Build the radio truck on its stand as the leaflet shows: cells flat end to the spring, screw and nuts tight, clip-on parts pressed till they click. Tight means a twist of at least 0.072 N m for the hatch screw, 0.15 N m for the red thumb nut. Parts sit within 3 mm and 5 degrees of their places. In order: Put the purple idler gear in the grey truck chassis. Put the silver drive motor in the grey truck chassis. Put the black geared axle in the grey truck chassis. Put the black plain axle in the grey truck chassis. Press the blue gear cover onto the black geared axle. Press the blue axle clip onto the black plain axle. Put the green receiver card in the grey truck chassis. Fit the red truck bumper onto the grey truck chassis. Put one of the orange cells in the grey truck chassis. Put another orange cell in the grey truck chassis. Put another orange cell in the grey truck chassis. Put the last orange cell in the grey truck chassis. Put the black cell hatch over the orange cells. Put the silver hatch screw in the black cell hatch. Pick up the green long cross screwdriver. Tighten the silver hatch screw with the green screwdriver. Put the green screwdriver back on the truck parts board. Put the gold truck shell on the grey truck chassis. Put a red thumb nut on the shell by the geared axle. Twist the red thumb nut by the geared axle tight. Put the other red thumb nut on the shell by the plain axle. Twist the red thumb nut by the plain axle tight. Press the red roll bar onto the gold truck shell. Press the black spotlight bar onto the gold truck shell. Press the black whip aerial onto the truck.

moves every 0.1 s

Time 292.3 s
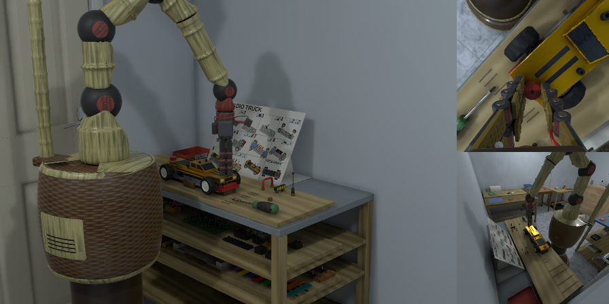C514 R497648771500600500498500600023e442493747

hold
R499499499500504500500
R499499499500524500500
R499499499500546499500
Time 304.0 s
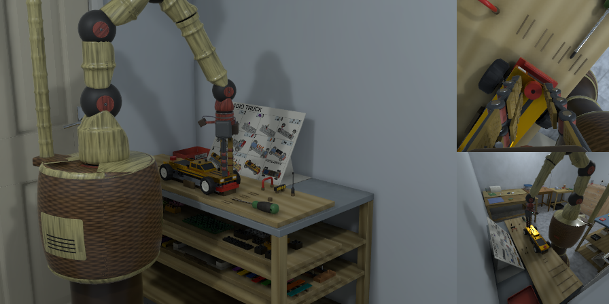C514 R497649770501600500483500401032e443492748

R499499499500441500500
R499499499500441500500
R499498500500441500500
R499498500500441500500
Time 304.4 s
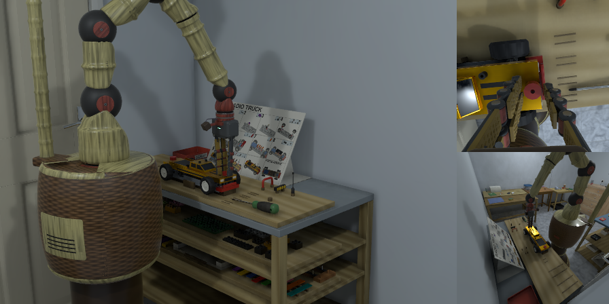C514 R497649770500600500562500422032e443492748

R499499500500441500500
R499499499500441500500
R499498500500441500500
R499498500500441500500
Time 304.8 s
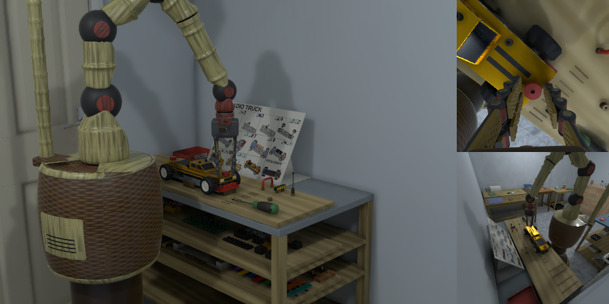C514 R497649770500600500600500505032e443492748

R498498500500441500500
R498499499500441500500
R499498499500441500489
R499498500500441500500
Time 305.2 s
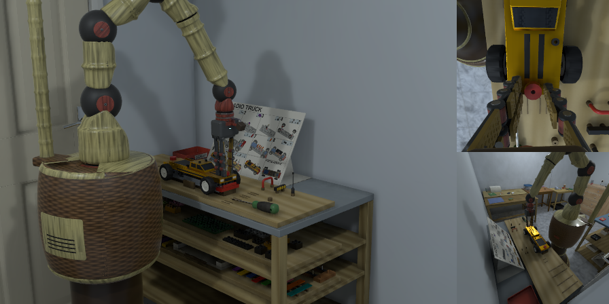C514 R497649770500600500570500571032e443492748

R499498500500445500500
R499499500500464500500
hold
R499499499500498500500
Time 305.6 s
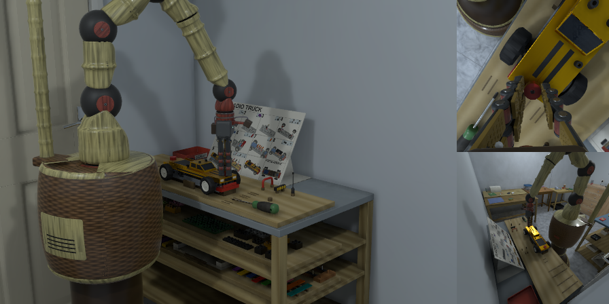C514 R497649770500600500514500599024e443492748

hold
R499499499500500500496
hold
hold
R499499499500504500500
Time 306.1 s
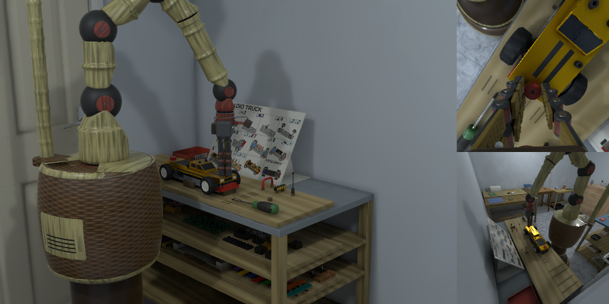C514 R497649770500600500514500599024e443492748

R499499499500524500500
R499499499500545500500
R498499499500556500500
R498499499500559500500
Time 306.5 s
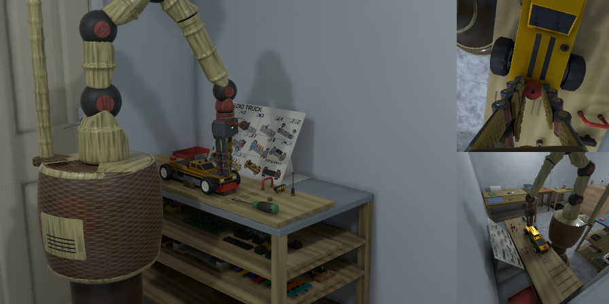C514 R497649770500600500562500579024e443492747

R498499499500559500500
R498499500500559500500
R498499500500559500500
R498499500500559500500
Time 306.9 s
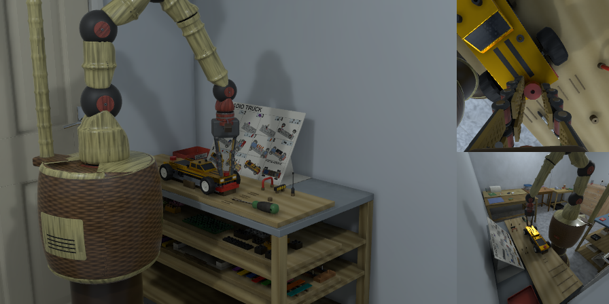C514 R497649770500600500600500506024e443492748

R498499500500559500500
R498499500500559500500
R498499500500559499500
R498499500500559499500
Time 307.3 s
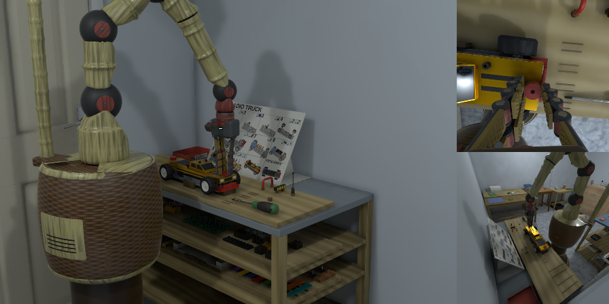C514 R497649770500600500578500437024e443492748

R498499500500559500500
R499499500500559500500
R499499500500559500500
R499499500500559500500
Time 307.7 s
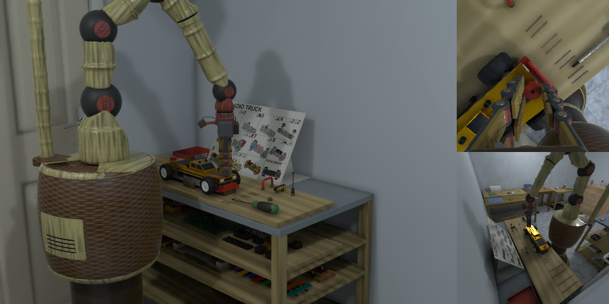C514 R497649770500600500505500400024e443492748

R499499500500559500500
R499499500500559500500
R499499500500559499500
R499499500500560499500
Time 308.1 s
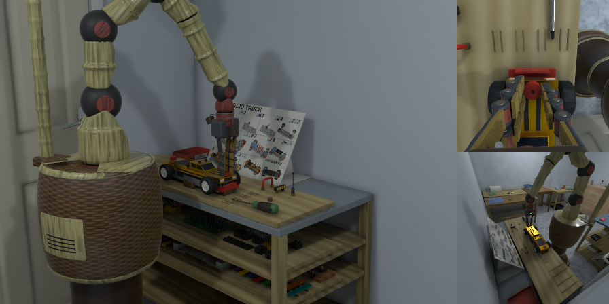C514 R497649770500600500422500438024e443492748

R499499500500559499500
R499499500500559499500
R499499500500559499500
R499499500500559499510
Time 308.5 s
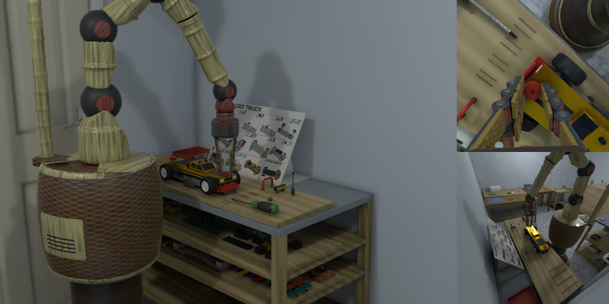C514 R497649770500600500402500518024e444492748

R499499500500559499508
R499499500500555499500
R499499500500536499500
hold
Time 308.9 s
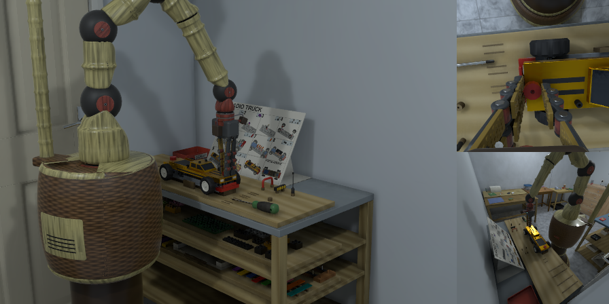C514 R497649770500600500438500578027e444492748

R499498499500502500500
R498498499500500500500
hold
hold
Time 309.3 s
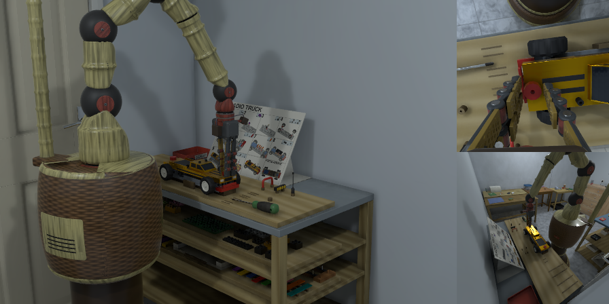C514 R497649770500600500439500580032e443492748

hold
R499498500500496500500
R499498500500477500500
R499498500500455500500
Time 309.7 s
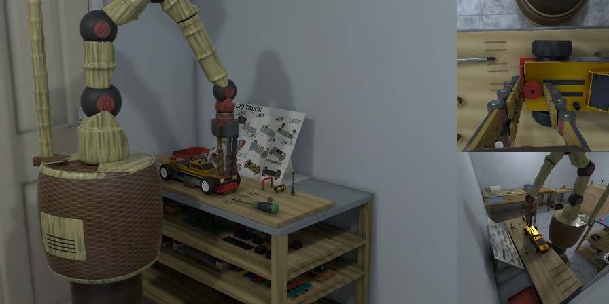C514 R497649770500600500424500565032e443492748

R499499499500443500500
R499499499500441500500
R499498499500441500500
R499498500500441500500
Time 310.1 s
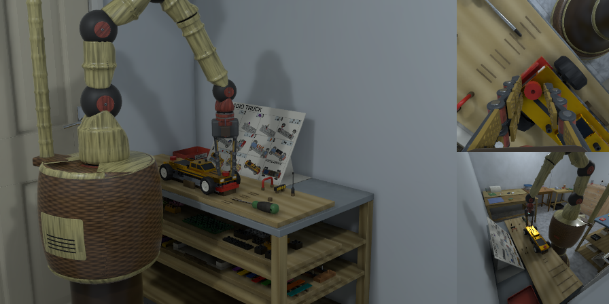C514 R497649770500600500401500487032e443492748

R498498500500441501500
R498499499500441501500
R499498499500441500500
R499498499500441500500
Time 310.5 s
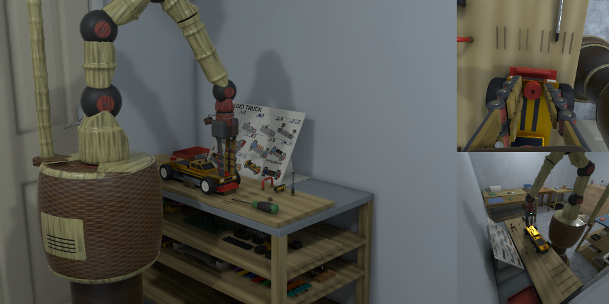C514 R497649770500600500444500417032e444492748

R499498500500441500500
R499499500500441501500
R499499500500441500500
R499498499500441500500
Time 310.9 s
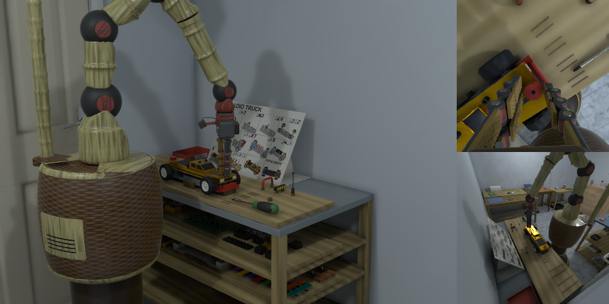C514 R497649770500600500515500401032e444492748

R498498499500441500500
R498498499500441500500
R499499500500441500500
R499498500500441500500
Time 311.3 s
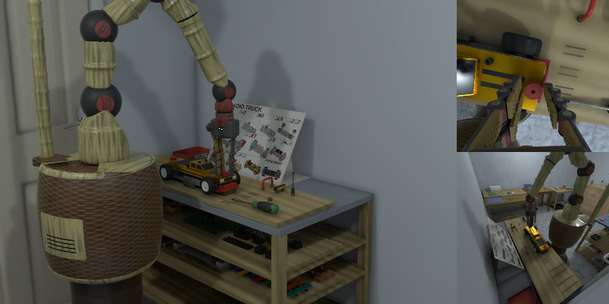C514 R497649770500600500589500454032e444492748

R499498500500441500500
R499498499500441500500
R499499499500441500500
R499499499500441500500
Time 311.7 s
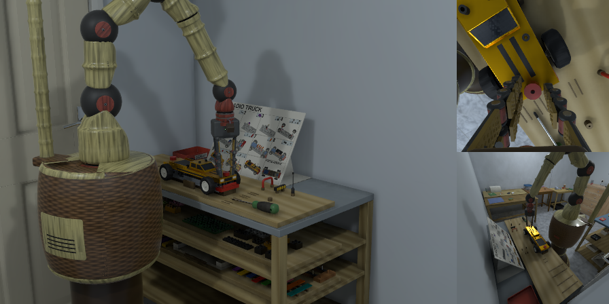C514 R497649770500600500593500536032e444492748

R499499500500441500500
R499498500500441500489
R498498500500441500500
R498498499500445500500
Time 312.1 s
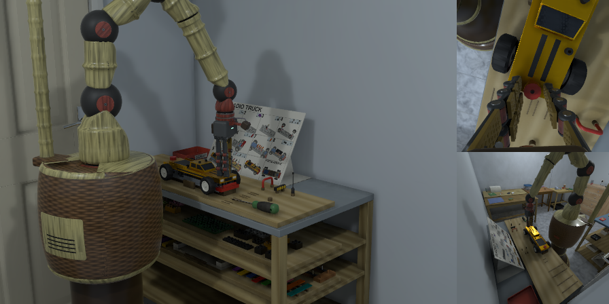C514 R497649770500600500545500590032e444492748

R498499499500464500500
hold
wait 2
R499499500500500500496
hold
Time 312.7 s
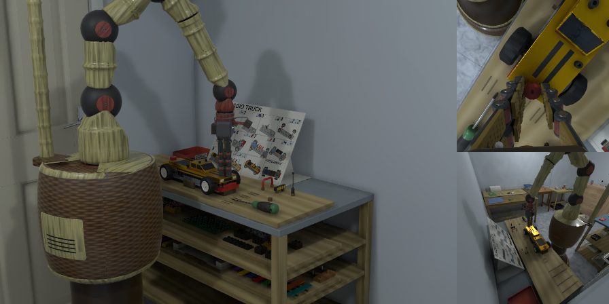C514 R497649770500600500514500599024e444492748

hold
R499499499500524500500
R499499499500547500500
R498499499500558500500
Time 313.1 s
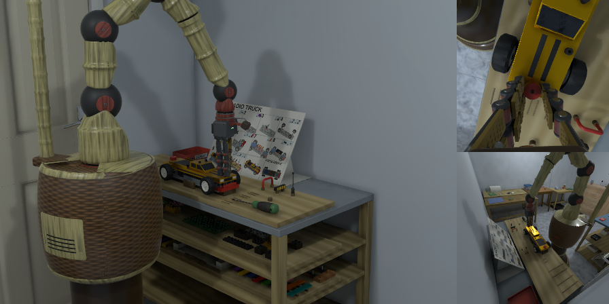C514 R497649770500600500553500584024e444492748

R498499500500559500500
R498499500500559500500
R498499500500559500500
R498499500500559500500
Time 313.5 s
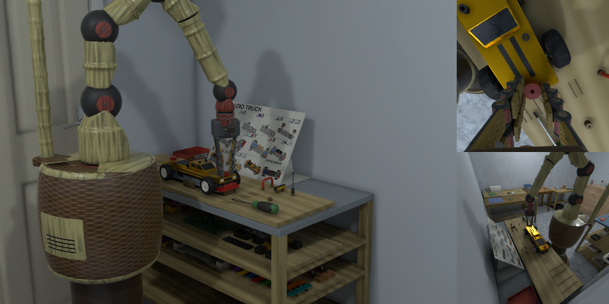C514 R497649770500600500599500516024e444492748

R498499500500559500500
R498499500500559500500
R498499500500559500500
R498499500500559500500
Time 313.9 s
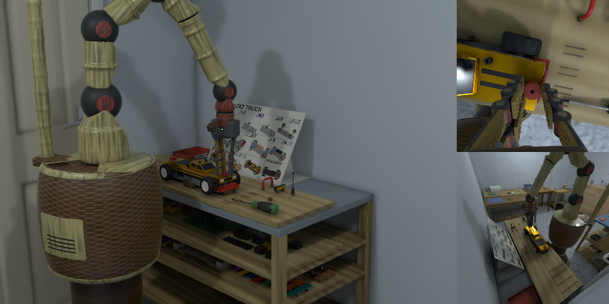C514 R497649770500600500584500446024e444492748

R498499501500559499500
R498499501500559499500
R499499501500559500500
R498499500500559500500
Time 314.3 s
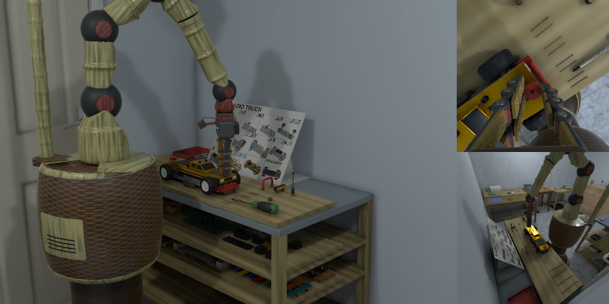C514 R497649770500600500515500401024e444492748

R499499500500559500500
R499499500500559500500
R499499500500559500500
R499499500500559499500
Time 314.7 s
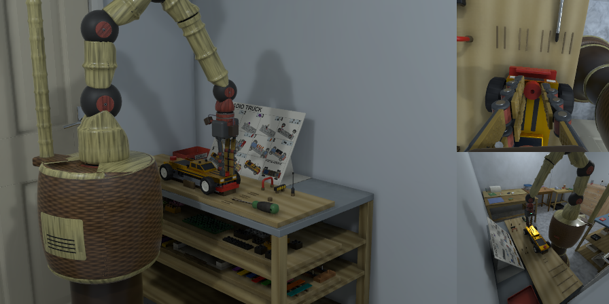C514 R497649770500600500429499430024e444492748

R499499500500559499500
R499499500500559499500
R499499500500560499500
R499499500500560499500
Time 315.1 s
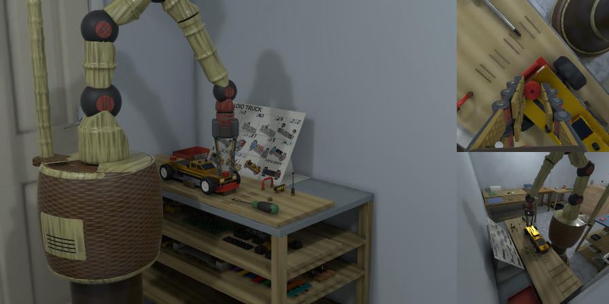C514 R497649770500600500400500508024e444492748

R499499500500559499510
R499499499500559499508
R499499499500555499500
R499498499500536499500
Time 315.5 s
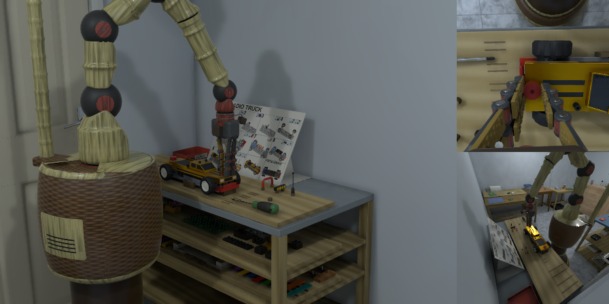C514 R497649770500600500435500576026e444492748

hold
R499498500
hold
hold
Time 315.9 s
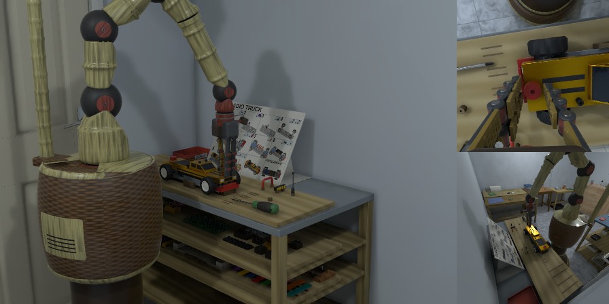C514 R497649770500600500439500580032e444492748

R499498500500500500500
hold
hold
hold
R498499499500496500500
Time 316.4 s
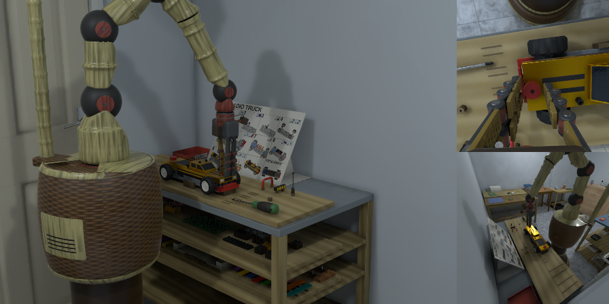C514 R497649770500600500439500580032e444492748

R498499499500476500500
R499499499500455500500
R499498500500444500500
R499498500500442500500
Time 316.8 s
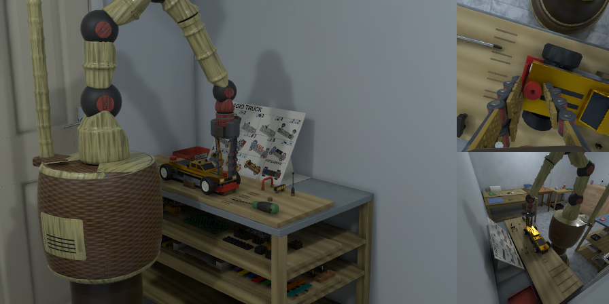C514 R497649770500600500412500548032e444492748

R498498499500441500500
R499498499500441500500
R499498499500441500500
R499499500500441501500
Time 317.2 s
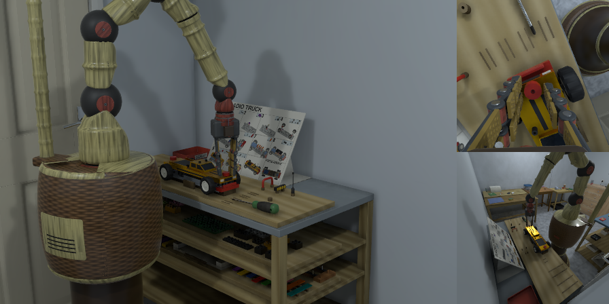C514 R497649770500600500406500466032e444492748

R498499500500441501500
R499499500500441500500
R499498499500441500500
R498498499500441500500
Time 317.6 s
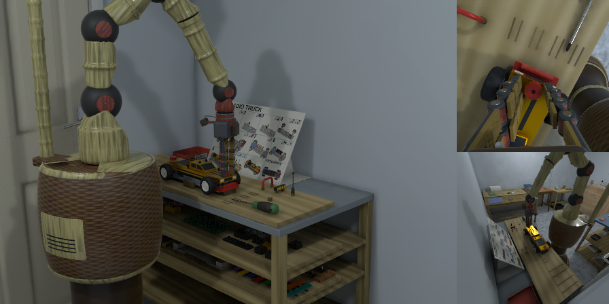C514 R497649770500600500463500407032e444492748

R498498499500441500500
R499499499500441500500
R499499500500441500500
R499499500500441500500
